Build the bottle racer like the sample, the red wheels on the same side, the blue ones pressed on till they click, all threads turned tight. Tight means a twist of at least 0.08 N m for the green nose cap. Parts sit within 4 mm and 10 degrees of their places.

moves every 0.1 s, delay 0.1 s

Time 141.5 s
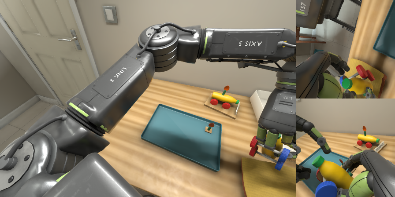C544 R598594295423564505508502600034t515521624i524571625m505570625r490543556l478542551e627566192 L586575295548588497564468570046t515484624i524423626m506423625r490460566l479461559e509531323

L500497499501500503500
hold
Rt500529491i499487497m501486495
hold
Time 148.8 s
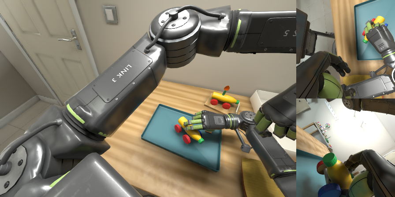C544 R546620326430565530428437470034t515521624i524570625m506570625r490543556l478542551e594596250 L583568295545589497588456517035t515478624i524429625m507428626r490460566l479461559e514522315

R499506499508499499500
R499506499
R498504499501500500500
R498502499
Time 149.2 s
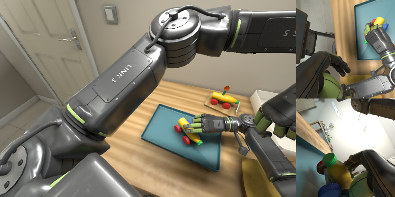C544 R546623326430563534428440465034t515521624i524570625m506570625r490543556l478542551e594597249 L583568295545589497588456517035t515478624i524429625m507428626r490460566l479461559e514522315

hold
hold
R499499500
hold
hold
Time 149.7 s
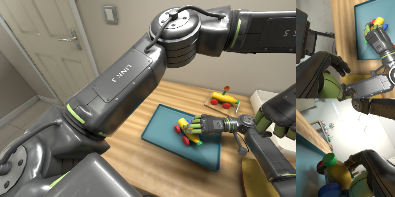C544 R546624326430563534428440465034t515521624i524570625m506570625r490543556l478542551e593598249 L583568295545589497588456517035t515478624i524429625m507428626r490460566l479461559e514522315

hold
Lt500503501i499495501m499504498
Lt500514502i497484502m498517487
Lt500525500i494473500m499526469
Lt500528498i493473497m501522460
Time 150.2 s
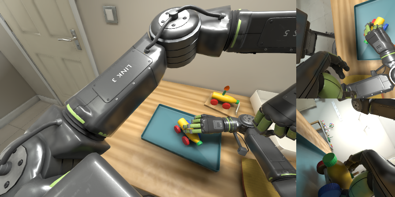C544 R546624326430563534428440465034t515521624i524570625m506570625r490543556l478542551e593598249 L583568295545589497588456517043t515487626i522417627m505441616r490460566l479461559e514522315

Lt500520497m501509470
Rt502529491i498487496 Li497493498m501501482
Lm500500492
Lm500500495
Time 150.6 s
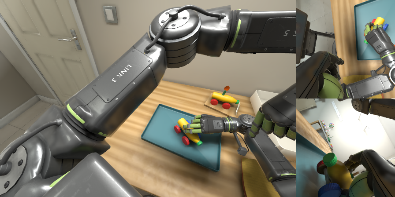C544 R546624326430563534428440465034t515521624i524570625m506570625r490543556l478542551e593598249 L583568295545589497588456517071t515511623i516395624m506456577r490460566l479461559e514522315

Lm500500498
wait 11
Rt500529491m500489497
hold
hold
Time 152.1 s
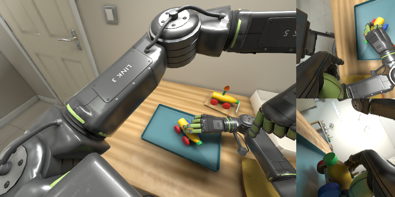C544 R546624326430563534428440465034t515521624i524570625m506570625r490543556l478542551e593598249 L583568295545589497588456517071t515512623i515396624m506456574r490460566l479461559e514522315

hold
hold
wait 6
R500498499t500519496i499491498m500493499 L498491503501505499500t500488501i500508501
R501497498t500505500i500498500m500498500 L497483508502512497500t500484501i500512501
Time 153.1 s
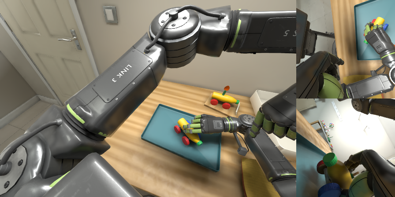C544 R546624326430563534428440465034t515521624i524570625m507570625r490543556l478542551e593598249 L583567296545589497588455514066t515509624i515399625m506456574r490460566l479461559e513522314

R501494497t500499500i500502500m500501500 L495478514504521495500t500486500i500511500
R502492495t500497500i500504500m500504500 L494477519506528493500t500488500i500506499e485487506
R505487492t500494499i500507500m500507500r500500501l500500501 L494486522507532493500t500486500i500509499e482485507
R509483490t500490499i500511500m500511500r500499502l501498503 L495498523509534495500t500486500i500511500e482491510
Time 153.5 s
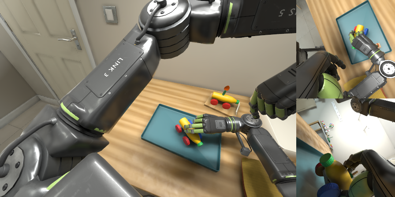C544 R548620324430563534428440465043t515517624i524575625m507574625r490543556l478542551e596598247 L581558303550585485582448477040t515489624i515412626m506456574r490460566l479461559e507516317

R514481487500501500500t500494500i500507500m500508500r500498506l501497504 L495509523510534497500t500488500i500511500e485501514
R518480482499503501500t500498500m500504500r500499504l500499504e521496479 L496517522510534498500t500491500i500512500e486508516
R525481476496507502500l500500503 L496522522511534499500t500492500i500512500
R533482471495510503500t500501500r500500502l500500503 L496523521512534500500t500492500i500512500
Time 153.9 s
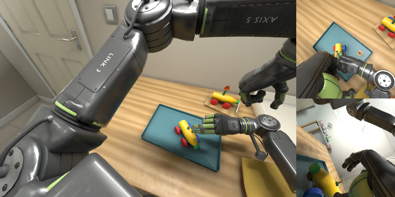C544 R555613319431563536427439468056t515511624i524582625m507582625r490541561l478540556e602596241 L580564312544586475561451437021t515477624i515426626m506456574r490460566l479461559e502517321

R539484468494514504500 L497524520513534502500t500501500i500502500
R543486469492517506500r500500502e522498448 L497526520514533504500t501492498i501510498m500500498r500500498l500500499
R545489473491520508500r500500502l501500501e518496449 L496530520515532505500t500496500i500505500m500501500r500500499l500501500e494516512
R545491481490522510500r500500502l501500501e512497454 L496535520515532506500t500497500m500500501l500500501
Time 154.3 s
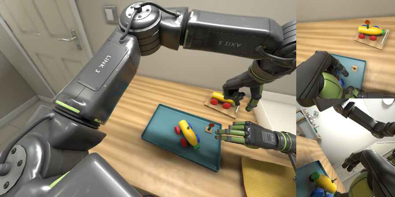C544 R576606306437563546428431497056t515511624i524582625m507582625r490541564l478540558e615596215 L577578322524594476517472405007t515469624i516438625m506457573r490460565l479461559e496524329

R542496494490524512500e505500465 L496543519515530507500t500502500m500500501r500500501l500500501
R537502507490525514500r500499501l500499501e497507477 L496549518515527507500t500491498i501510497m500500499r500500499l500500499
R527508520491525515500r500499501e490516492 L497552515514523507500t500499501i499500500m499500500r500500501l500501500
R518512528492522514500 L497552512512518506500i500497500m500500501l500500501
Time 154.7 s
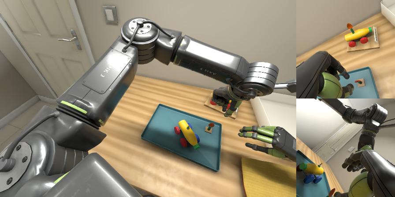C544 R592607309444559558449420532056t515511624i524582625m507582625r490540566l478539560e615599204 L576599331506599492478493403000t515465623i516443624m506457574r490460565l479461559e496532333

R509511527495516510500 L497540508508513504500m500500501r500500501l500500501
R503507520497510506500 L497525504505508503500t500501500
R499503510499505503500 L498511501
L499502500501501500500
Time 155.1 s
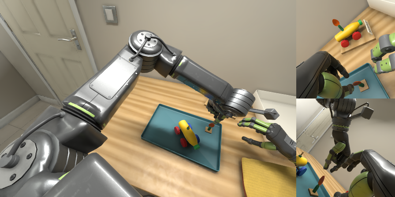C544 R595611317448557563464418544056t515511624i524582625m507582625r490540566l478539560e612602206 L575612333500600500465499406006t515468625i516438625m506456575r490460566l479461560e497537333

hold
hold
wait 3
R498499501
hold
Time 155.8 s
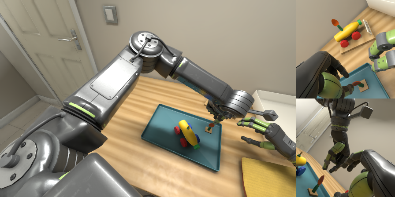C544 R595611317448557564465418544056t515511624i524582625m507582625r490540566l478539560e612603206 L575612334500600500465500406006t515468624i516438625m506456575r490460566l479461560e497538333

R498499500
hold
hold
L499505500500501500500
L499511499500502500500
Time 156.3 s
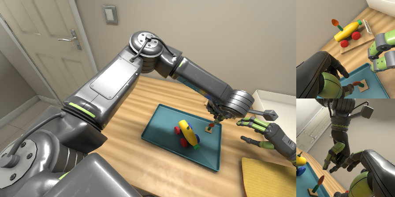C544 R595611318448557564464418544056t515511624i524582625m507582625r490540566l478539560e612603206 L575612334500600500465500406006t515468624i516438625m506456575r490460566l479461560e497538333

L500517499500503500500
L500519499500503499500
L500515500
L499509500
